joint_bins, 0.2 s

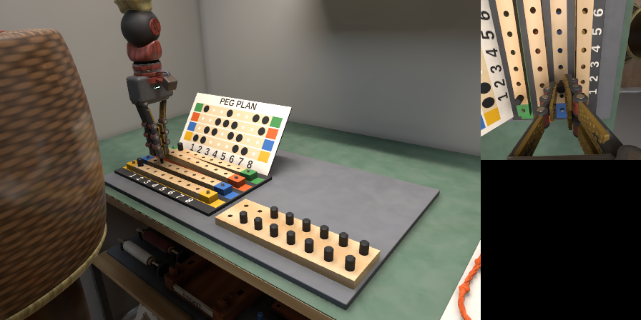R joints 1 18 66 88 -2 8 -74, 431 -11 76, 0 -1 -100, -97 26 0, 11. Torso joints 453. Camera -222 -579 386, 81 43 -39, 45 -89 -6

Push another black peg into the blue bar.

128 130 129 127 128 127 128 1 128
